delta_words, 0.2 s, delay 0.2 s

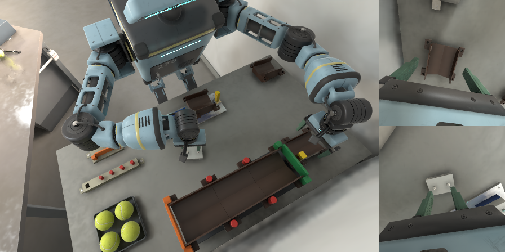R -43 718 273, 1 100 1, -100 1 -1, 43. L 399 681 274, -1 100 0, -39 -1 92, 110. Base. Camera 794, -6 89 46, 100 7 0

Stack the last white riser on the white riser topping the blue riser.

R right 1 down 5 tipaway 0 open 61 L right 2 down 10 away 2 B500500500
